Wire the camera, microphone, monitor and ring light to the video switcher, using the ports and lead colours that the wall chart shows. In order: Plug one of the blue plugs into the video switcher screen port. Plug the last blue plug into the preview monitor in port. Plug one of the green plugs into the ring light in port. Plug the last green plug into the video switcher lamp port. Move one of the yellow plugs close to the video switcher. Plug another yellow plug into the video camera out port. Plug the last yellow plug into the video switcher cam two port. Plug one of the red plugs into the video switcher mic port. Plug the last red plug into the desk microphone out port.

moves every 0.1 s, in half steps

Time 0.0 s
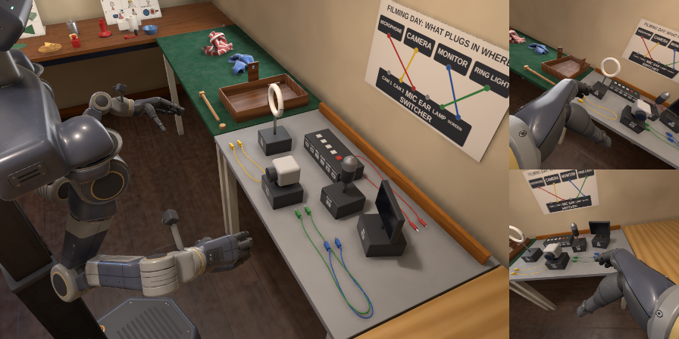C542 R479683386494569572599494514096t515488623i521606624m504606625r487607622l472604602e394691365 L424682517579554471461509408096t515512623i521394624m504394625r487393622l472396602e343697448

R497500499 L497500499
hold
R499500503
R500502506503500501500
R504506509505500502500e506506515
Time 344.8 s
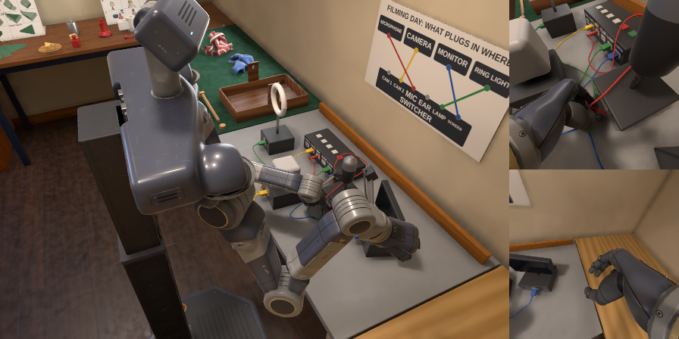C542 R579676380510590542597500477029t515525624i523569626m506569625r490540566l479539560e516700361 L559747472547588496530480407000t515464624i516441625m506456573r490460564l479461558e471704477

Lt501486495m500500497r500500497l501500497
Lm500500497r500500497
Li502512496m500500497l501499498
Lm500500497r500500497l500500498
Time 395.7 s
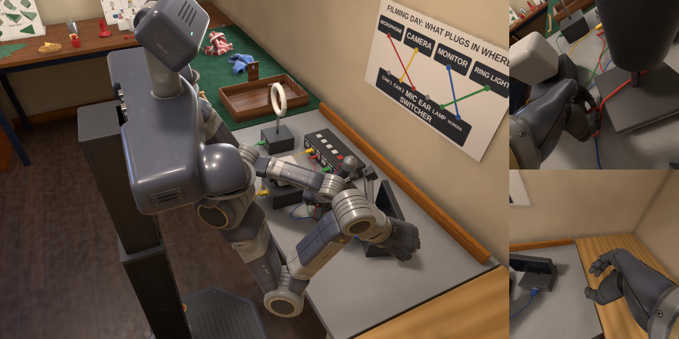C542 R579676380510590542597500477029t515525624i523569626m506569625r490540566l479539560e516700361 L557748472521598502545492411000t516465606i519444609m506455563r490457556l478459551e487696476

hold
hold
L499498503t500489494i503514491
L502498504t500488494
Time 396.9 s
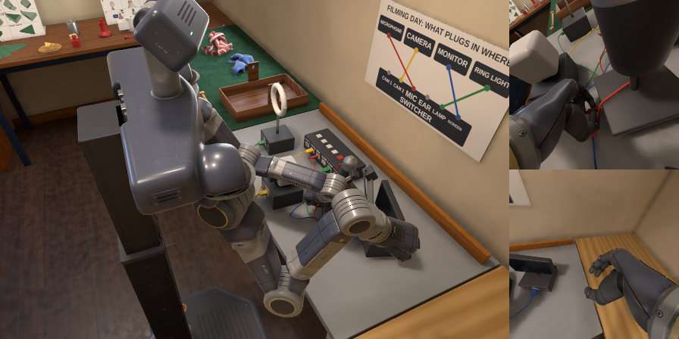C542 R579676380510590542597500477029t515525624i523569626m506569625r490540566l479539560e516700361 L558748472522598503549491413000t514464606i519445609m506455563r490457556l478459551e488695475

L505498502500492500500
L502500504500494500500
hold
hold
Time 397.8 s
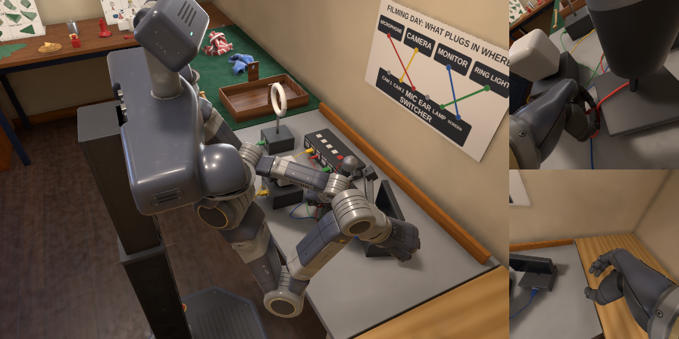C542 R579676380510590542597500477029t515525624i523569626m506569625r490540566l479539560e516700361 L559748473521598503552492415000t515464606i519445609m506455563r490457556l478459551e490694475

L507498508501500497500
L510498509
L513498510
L513498510500498496500
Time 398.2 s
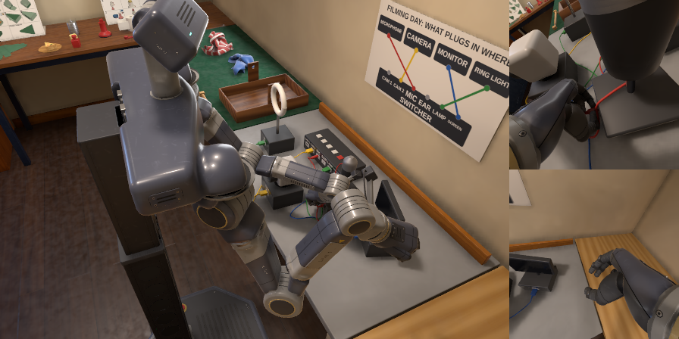C542 R578676380510590542597500477029t515525624i523569626m506569625r490540566l479539560e516700361 L560748473522597504551492415000t514464606i518445609m506455563r490457556l478459551e491693475

hold
hold
hold
L502498504
L496500502
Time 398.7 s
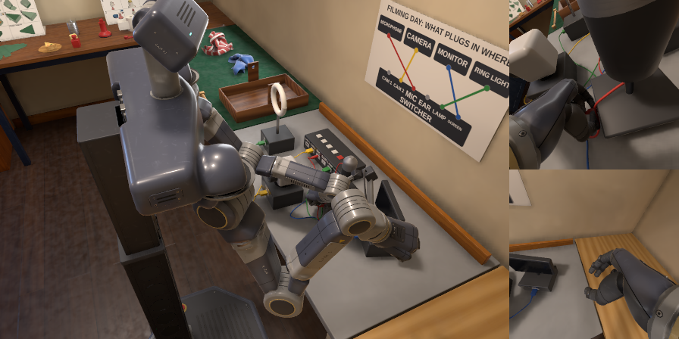C542 R578676380510590542597500477029t515525624i523569626m506569625r490540566l479539560e516700361 L560748473523597504552491415000t514464606i518444609m506455563r490457556l478459551e490693475

L496500500t504489494i502510492m500501502r500500502l500500501
L496500502498500501500t503499498i500499496m500501506r500501503l500501503
Lt503506500i499491498m500501510r500502508l501502507
L496498502t503508501i499490499r500501505
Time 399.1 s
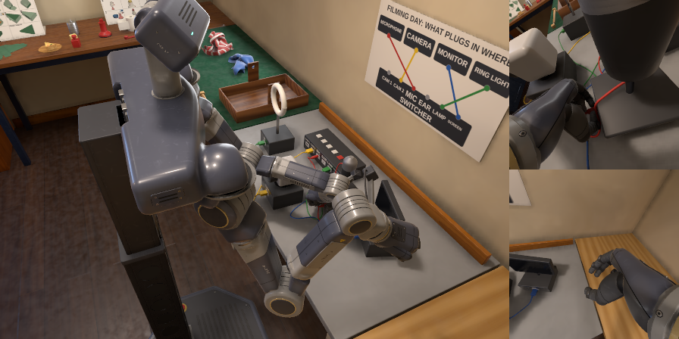C542 R579676380510590542597500477029t515525624i523569626m506569625r490540566l479539560e516700361 L560748473523597503551491415002t516466605i518442607m506456569r490459560l478460555e490694475

Lt502508502i499491501m500500505
Lt500503501i499497501r500500502l500500502
Lm500500501
Lt500499499i500501500r500500502
hold
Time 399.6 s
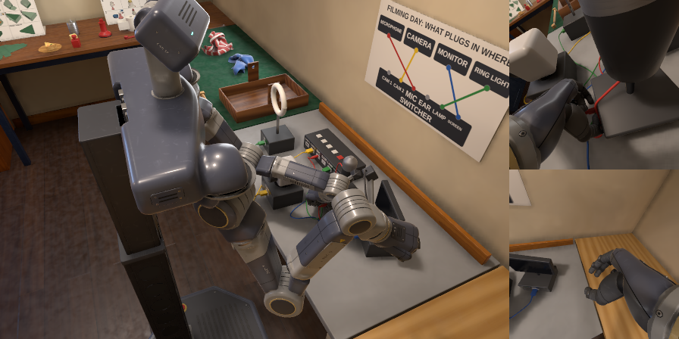C542 R579676380510590542597500477029t515525624i523569626m506569625r490540566l479539560e516700361 L560748473523597503552491415012t518472607i517434608m506456574r490459565l478461559e490694475

Lr500501501
L493494499501506497500
L486486497504514494500
L480472493506520489500
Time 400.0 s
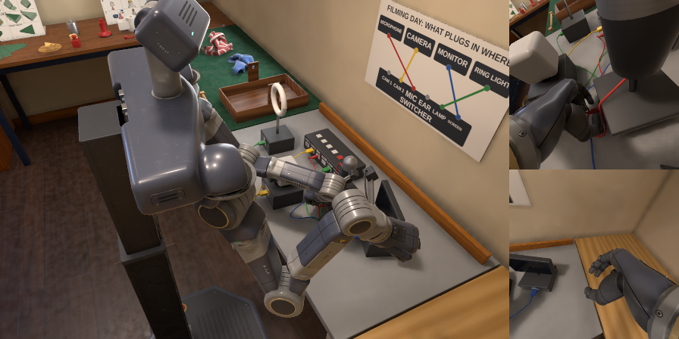C542 R579676380510590542597500477029t515525624i523569626m506569625r490540566l479539560e516700361 L559746473526596504545491411011t518472606i517434608m506456574r490460566l478461559e487696476

L478458489508524484500
L477446486509522479500
L479438485509520479500
L484444487508516482500
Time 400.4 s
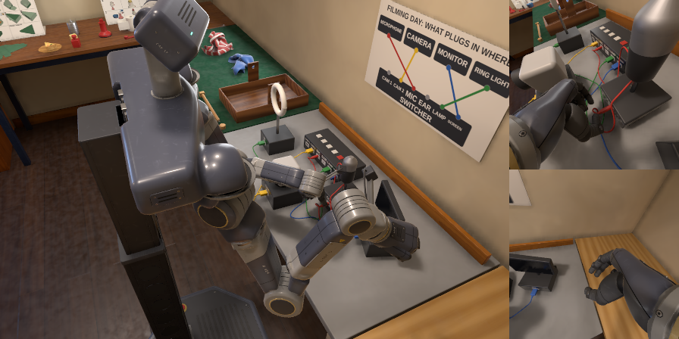C542 R578676380510590542597500477029t515525624i523569626m506569625r490540566l479539560e516700361 L555734469541591504529491405011t518472606i517434608m506456574r490460566l478461559e477701479

L489456489505512487500
L493476494
L496492500501502497500
hold
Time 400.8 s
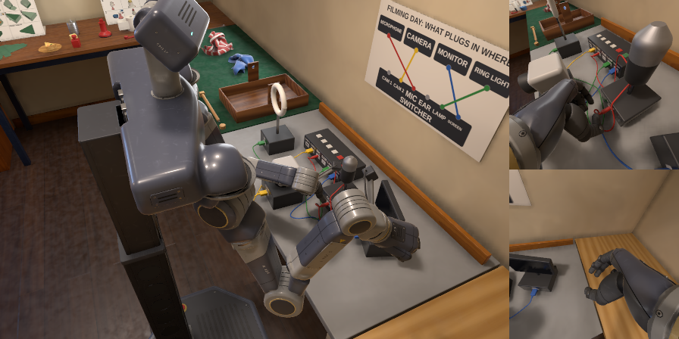C542 R579676380510590542597500477029t515525624i523569626m506569625r490540566l479539560e516700361 L554729468545589504524492403011t518472606i517434608m506456574r490460566l478461559e474703479

hold
L496492495499504498500t500501500
L494484490500508494500t500502500i500498500
L488472486502514488500
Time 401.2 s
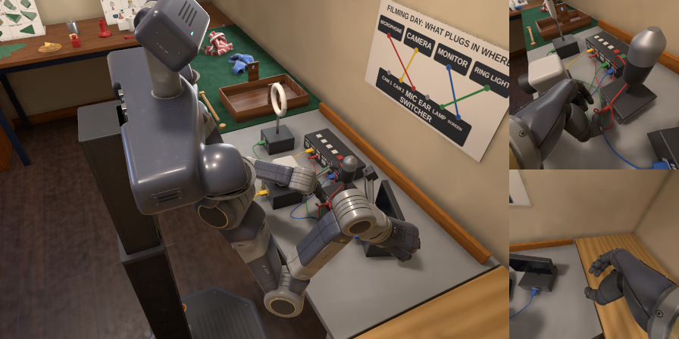C542 R579676380510590542597500477029t515525624i523569626m506569625r490540566l479539560e516700361 L554727467548588502520491402013t518473606i517433608m506456574r490460566l478461559e473703479

L483462479503520486500t499504500i499496500
L479454470503526481500
L475450465502530480500t499504500i499496500
L469450461501530480500t499504501i499496500
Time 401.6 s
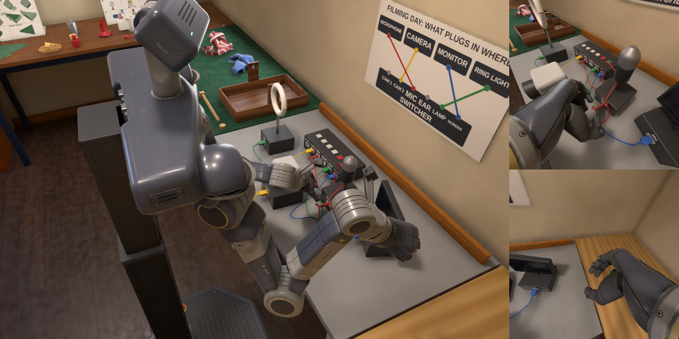C542 R579676380510590542597500477029t515525624i523569626m506569625r490540566l479539560e516700361 L549716459559580492498492400019t517477606i517429608m506456574r490460566l478461559e464706480

L466450460499532481500t500504501i500496500
L466452458499532481500t499506501i499495500
L465454456499532481500t500503500i500497500
L467460462498528484500t499505501i499495501
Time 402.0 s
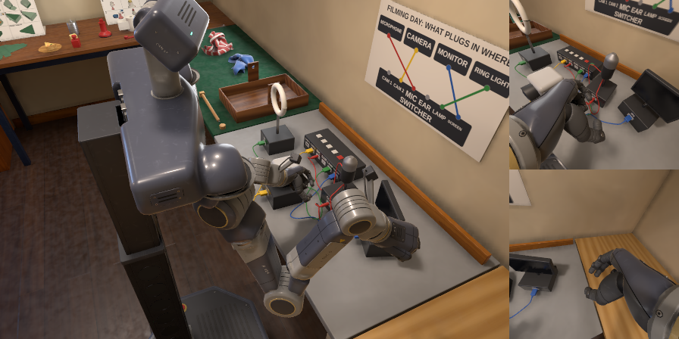C542 R579676380510590542597500477029t515525624i523569626m506569625r490540566l479539560e516700361 L542706449566572476473492404027t516482607i516424608m506456574r490460566l478461559e452708478

L472466468497524486500
L480474478497518488500t499504502i499497502
L486484486497510493500
L491492493498504496500
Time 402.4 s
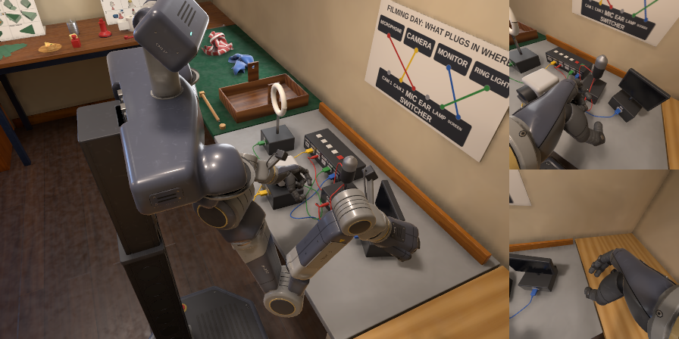C542 R579676380510590542597500477029t515525624i523569626m506569625r490540566l479539560e516700361 L539701444567567467462493408033t515486609i515420610m506456574r490460566l478461559e443709476

hold
L498498501
hold
hold
